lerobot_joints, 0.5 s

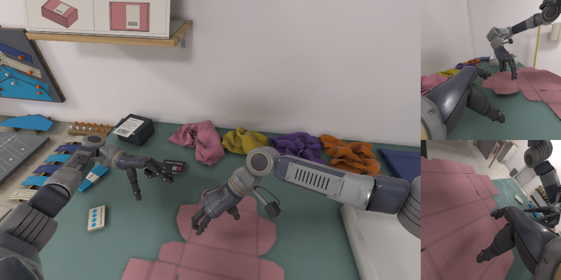R joints 23 76 -98 84 111 -60 -65, 396 31 851, 0 1 -100, -45 90 1, 96, tips 15 -12 123, 23 106 124, 6 106 125, -10 40 66, -21 39 59. L joints 47 59 -68 38 125 -108 -72, 463 237 880, -47 -58 -66, -33 81 -48, 96, tips 15 12 123, 24 -105 124, 7 -106 126, -10 -41 66, -21 -39 59. Torso joints 551. Base. Head 8 42. Camera 117 13 1419, 73 10 -67, 14 -99 0
{"right_j1.pos": 22.7, "right_j2.pos": 76.3, "right_j3.pos": -98.4, "right_j4.pos": 84.0, "right_j5.pos": 110.9, "right_j6.pos": -60.3, "right_j7.pos": -65.0, "right_grip.pos": 100, "right_thumb_x.pos": 15.3, "right_thumb_y.pos": -12.1, "right_thumb_z.pos": 123.0, "right_index_x.pos": 23.3, "right_index_y.pos": 105.8, "right_index_z.pos": 124.3, "right_middle_x.pos": 6.1, "right_middle_y.pos": 106.1, "right_middle_z.pos": 125.3, "right_ring_x.pos": -9.5, "right_ring_y.pos": 39.8, "right_ring_z.pos": 65.8, "right_little_x.pos": -21.3, "right_little_y.pos": 39.0, "right_little_z.pos": 59.4, "left_j1.pos": 46.7, "left_j2.pos": 58.8, "left_j3.pos": -67.8, "left_j4.pos": 37.6, "left_j5.pos": 124.8, "left_j6.pos": -107.5, "left_j7.pos": -71.9, "left_grip.pos": 100, "left_thumb_x.pos": 14.7, "left_thumb_y.pos": 12.2, "left_thumb_z.pos": 122.9, "left_index_x.pos": 24.1, "left_index_y.pos": -105.5, "left_index_z.pos": 124.4, "left_middle_x.pos": 6.6, "left_middle_y.pos": -105.9, "left_middle_z.pos": 125.5, "left_ring_x.pos": -9.6, "left_ring_y.pos": -40.7, "left_ring_z.pos": 66.1, "left_little_x.pos": -21.5, "left_little_y.pos": -38.7, "left_little_z.pos": 59.5, "t1.pos": 551.3, "forward.pos": 0.0, "left.pos": 0.0, "turn_left.pos": 0.0, "pan.pos": 8.0, "tilt.pos": 41.9}

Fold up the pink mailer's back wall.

{"right_j1.pos": 23.1, "right_j2.pos": 76.7, "right_j3.pos": -98.6, "right_j4.pos": 85.5, "right_j5.pos": 110.4, "right_j6.pos": -59.7, "right_j7.pos": -64.0, "right_grip.pos": 100, "right_thumb_x.pos": 15.3, "right_thumb_y.pos": -12.3, "right_thumb_z.pos": 123.5, "right_index_x.pos": 23.3, "right_index_y.pos": 105.8, "right_index_z.pos": 124.5, "right_middle_x.pos": 6.0, "right_middle_y.pos": 106.8, "right_middle_z.pos": 125.1, "right_ring_x.pos": -9.6, "right_ring_y.pos": 40.0, "right_ring_z.pos": 65.8, "right_little_x.pos": -21.2, "right_little_y.pos": 39.1, "right_little_z.pos": 59.4, "left_j1.pos": 48.1, "left_j2.pos": 58.3, "left_j3.pos": -67.9, "left_j4.pos": 39.9, "left_j5.pos": 124.7, "left_j6.pos": -107.2, "left_j7.pos": -71.1, "left_grip.pos": 100, "left_thumb_x.pos": 14.8, "left_thumb_y.pos": 12.7, "left_thumb_z.pos": 123.6, "left_index_x.pos": 24.0, "left_index_y.pos": -105.6, "left_index_z.pos": 124.6, "left_middle_x.pos": 6.5, "left_middle_y.pos": -106.1, "left_middle_z.pos": 125.5, "left_ring_x.pos": -9.6, "left_ring_y.pos": -40.7, "left_ring_z.pos": 66.2, "left_little_x.pos": -21.0, "left_little_y.pos": -38.8, "left_little_z.pos": 59.3, "t1.pos": 551.3, "forward.pos": -35.5, "left.pos": 4.1, "turn_left.pos": -0.2, "pan.pos": 8.0, "tilt.pos": 41.9}
